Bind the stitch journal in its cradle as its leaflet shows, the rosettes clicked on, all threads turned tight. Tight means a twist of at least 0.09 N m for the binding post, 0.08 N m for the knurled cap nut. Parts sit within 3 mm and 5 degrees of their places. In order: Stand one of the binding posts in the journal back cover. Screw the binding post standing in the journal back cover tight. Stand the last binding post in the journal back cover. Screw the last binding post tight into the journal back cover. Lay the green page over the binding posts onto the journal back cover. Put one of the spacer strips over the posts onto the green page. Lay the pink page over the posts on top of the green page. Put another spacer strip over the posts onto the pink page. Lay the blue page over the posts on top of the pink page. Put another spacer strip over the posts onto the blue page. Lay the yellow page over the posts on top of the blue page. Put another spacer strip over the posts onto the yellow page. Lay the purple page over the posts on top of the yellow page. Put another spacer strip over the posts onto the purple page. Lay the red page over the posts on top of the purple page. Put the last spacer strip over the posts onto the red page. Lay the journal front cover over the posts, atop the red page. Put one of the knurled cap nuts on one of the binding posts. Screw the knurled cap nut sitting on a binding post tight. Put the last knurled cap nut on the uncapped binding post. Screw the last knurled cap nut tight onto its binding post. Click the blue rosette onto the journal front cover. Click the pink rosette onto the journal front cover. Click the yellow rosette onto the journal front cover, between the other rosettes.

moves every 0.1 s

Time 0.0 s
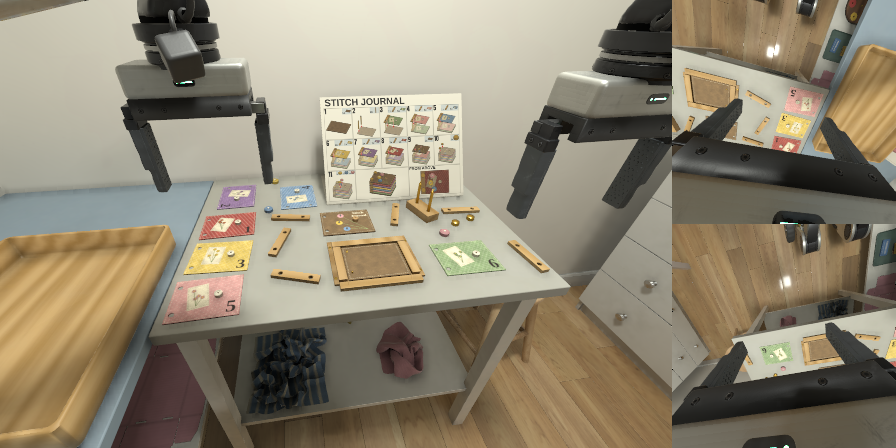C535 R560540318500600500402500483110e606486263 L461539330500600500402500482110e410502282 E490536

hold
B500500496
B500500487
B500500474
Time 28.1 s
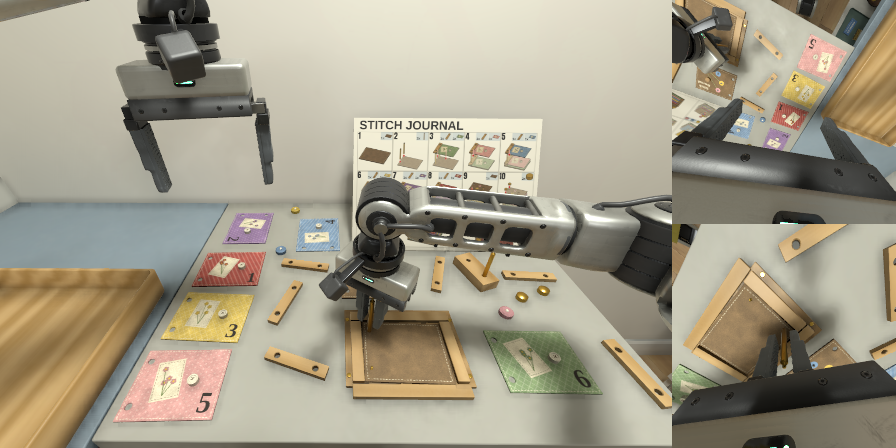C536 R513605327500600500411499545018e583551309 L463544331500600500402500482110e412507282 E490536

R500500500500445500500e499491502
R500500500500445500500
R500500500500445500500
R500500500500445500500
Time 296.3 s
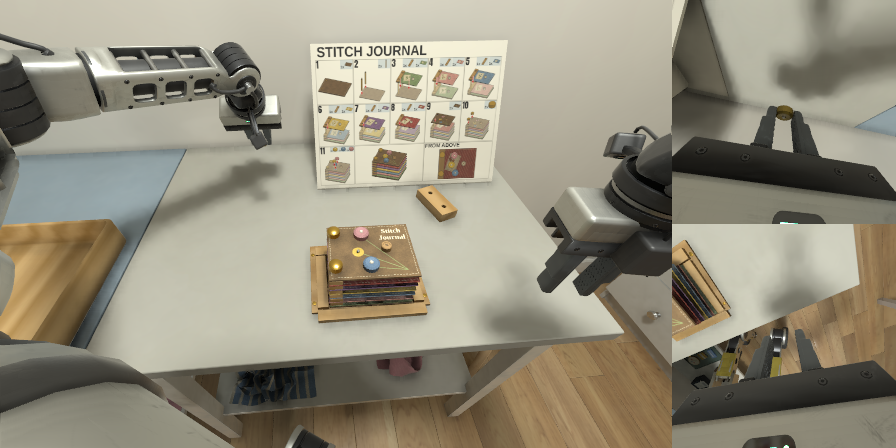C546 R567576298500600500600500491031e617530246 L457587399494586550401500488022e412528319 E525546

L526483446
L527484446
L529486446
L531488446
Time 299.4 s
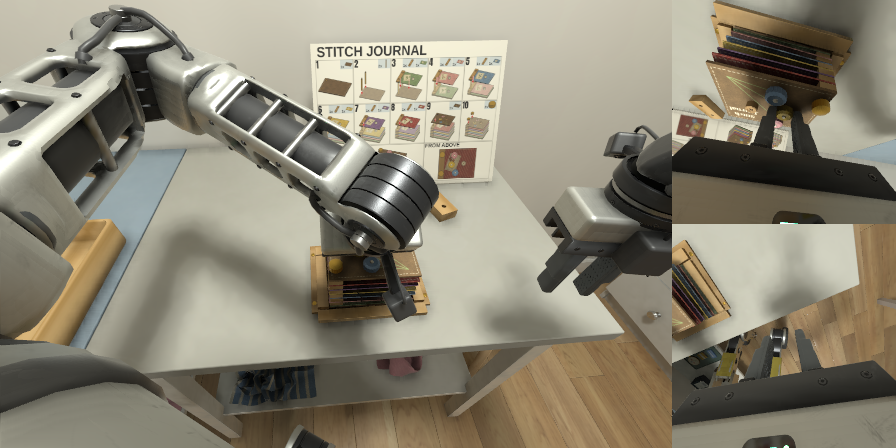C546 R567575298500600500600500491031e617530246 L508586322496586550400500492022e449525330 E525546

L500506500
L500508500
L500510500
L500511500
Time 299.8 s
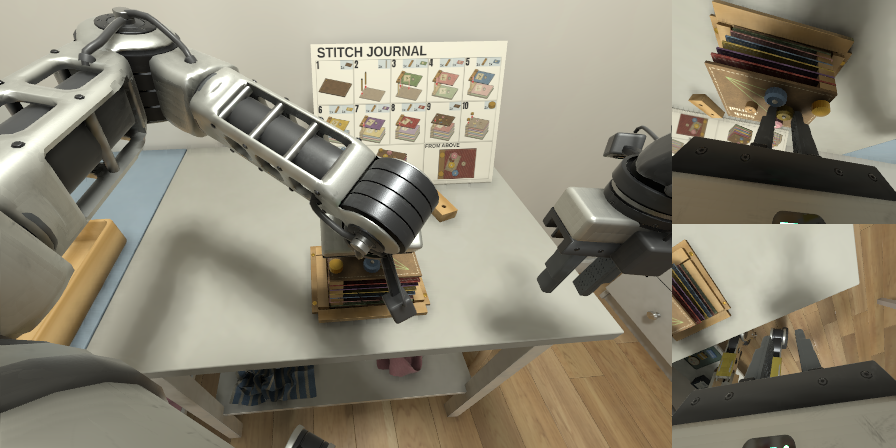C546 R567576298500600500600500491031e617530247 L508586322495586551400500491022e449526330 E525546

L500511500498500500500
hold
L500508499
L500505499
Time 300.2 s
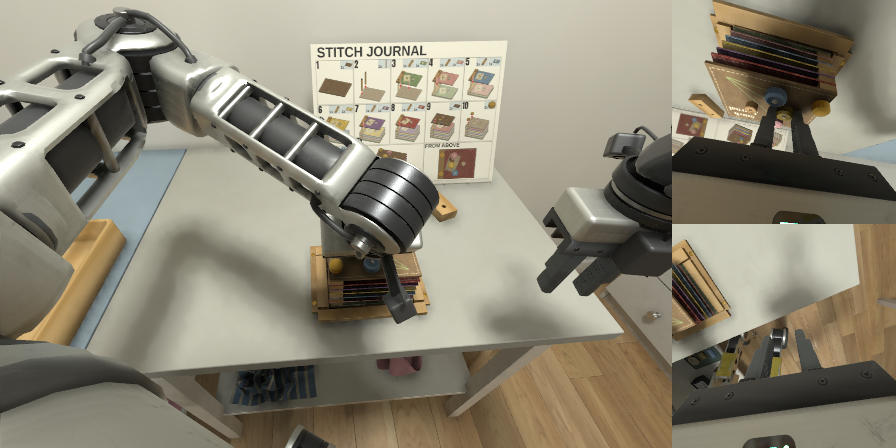C546 R567576298500600500600500491031e617530247 L508586322495586551400500491022e449526330 E525546

L500502500
L500500500
L500499499
hold
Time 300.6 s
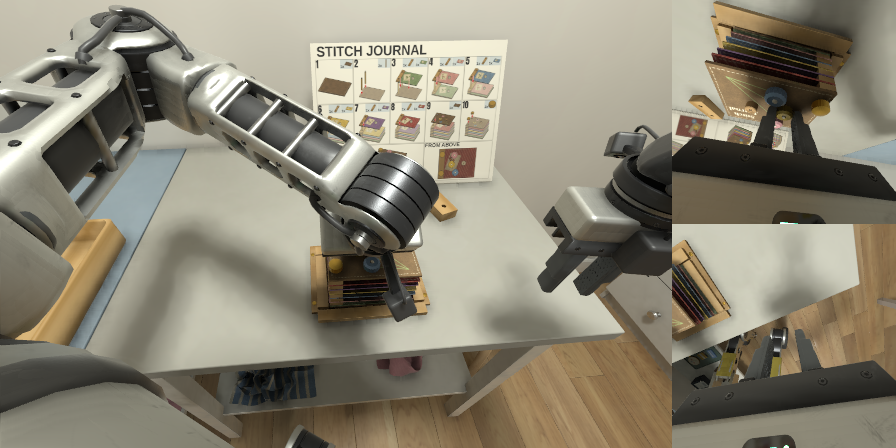C546 R567575298500600500600500491031e617530246 L508586321495587550400500491022e449525330 E525546

hold
hold
L500500501500500500510
L500500500500500500509
R500500500 L500500500
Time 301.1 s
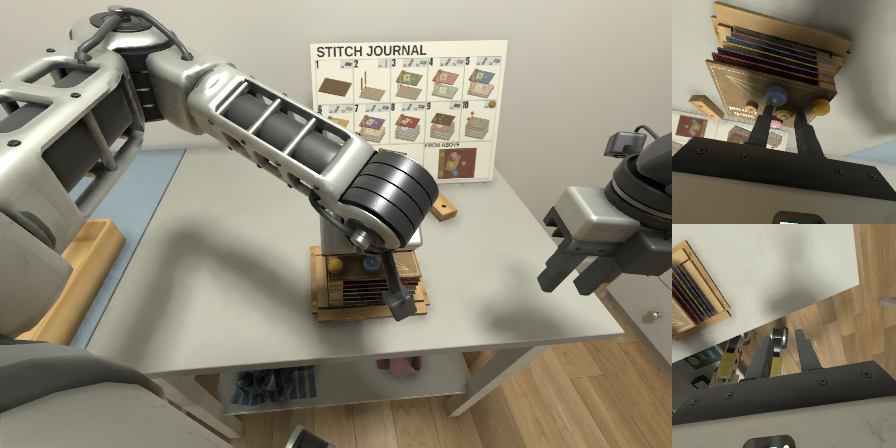C546 R567575298500600500600500491031e617530246 L508586321496587549400500491031e449525330 E525546

hold
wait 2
L500494500
L499486500
L496474497498500500500
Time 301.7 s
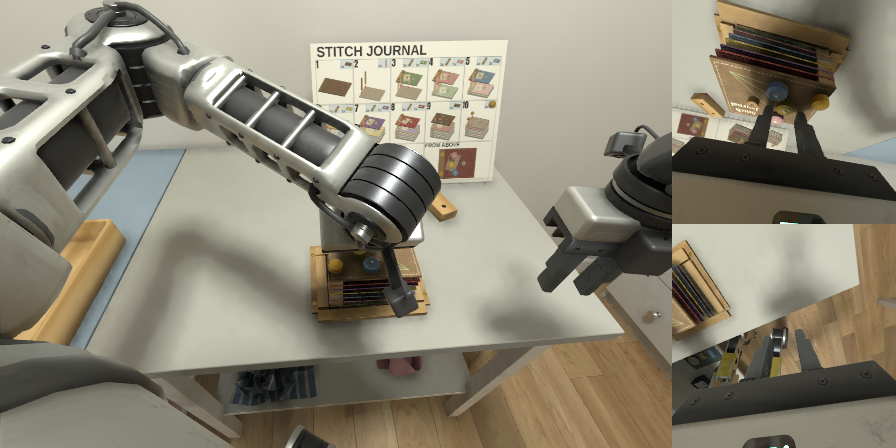C546 R567575298500600500600500491031e617530246 L508583321496587550400500491031e448524329 E525546

L492465493495500499500
L481464485488500499500
L469468476480500499509
L464473472477500499500
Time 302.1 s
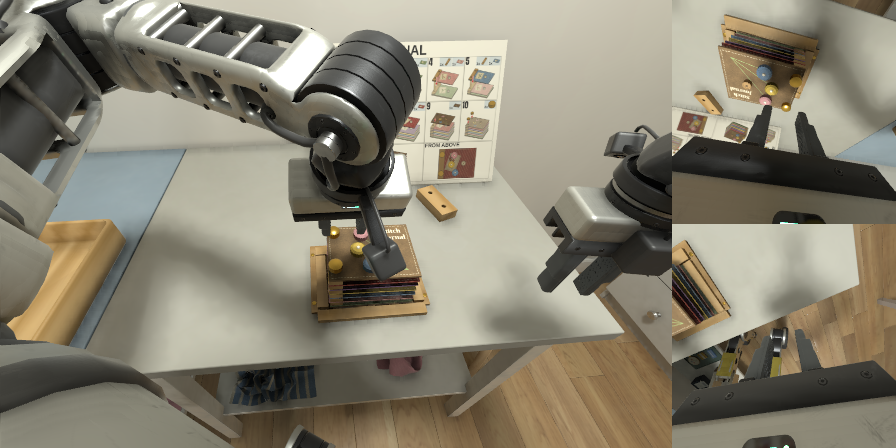C546 R567575298500600500600500491031e617530246 L500568315497594534400500491040e436517327 E525546

L465477472477500499500
L471482476481500499500
L477486481485500499500
L485491487489500500500
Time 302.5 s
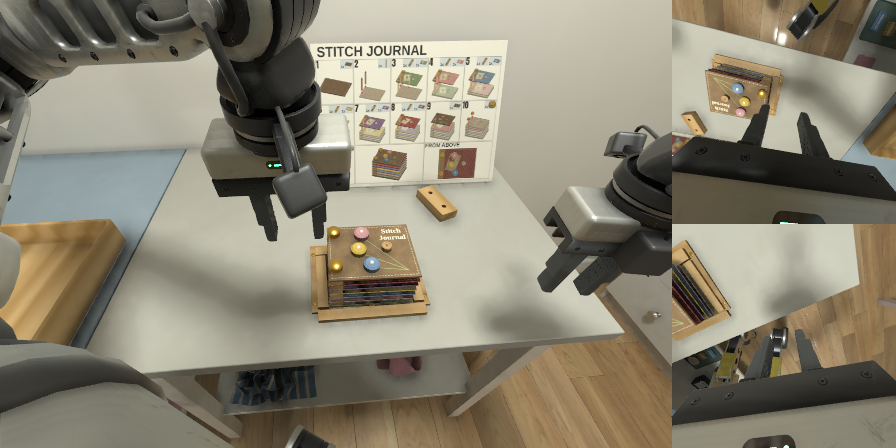C546 R567575298500600500600500491031e617530246 L487560305500600506400501492040e419518322 E525546

L491495492493500500500
L496498496
hold
hold
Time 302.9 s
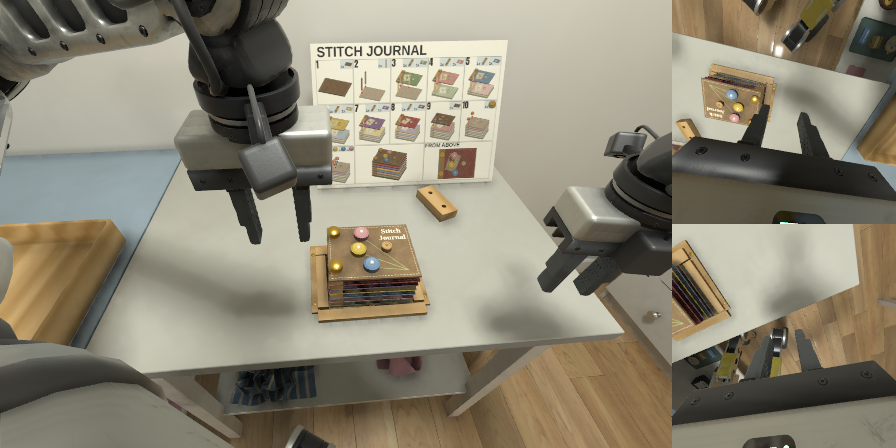C546 R567575298500600500600500491031e617530246 L485558302500600500400500492040e416518320 E525546

hold
hold
hold
hold
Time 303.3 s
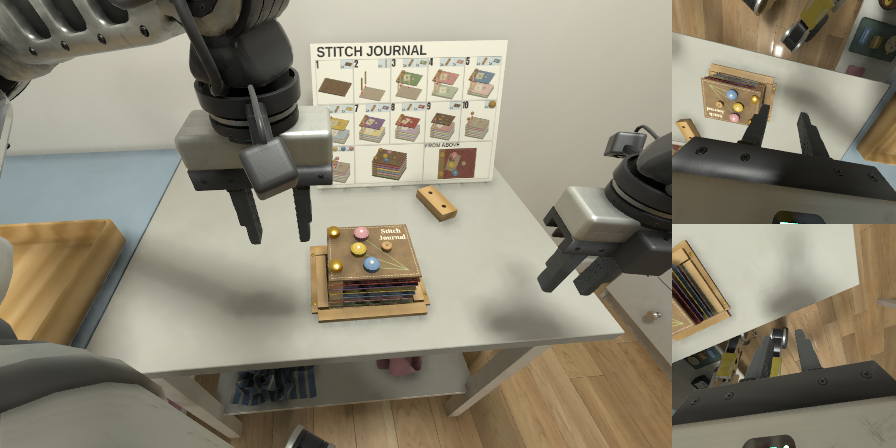C546 R567575298500600500600500491031e617530246 L485558302500600500400500492040e416518320 E525546

hold
hold
hold
hold
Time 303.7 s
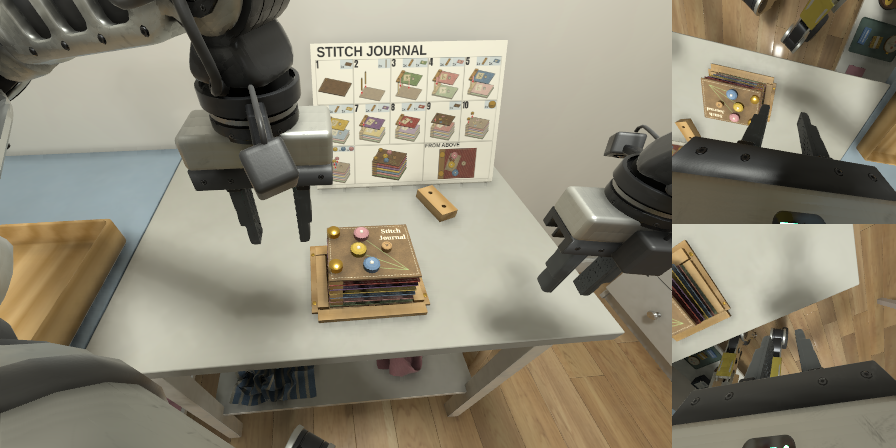C546 R567575298500600500600500491031e617530246 L485558302500600500400500492040e416518320 E525546

done
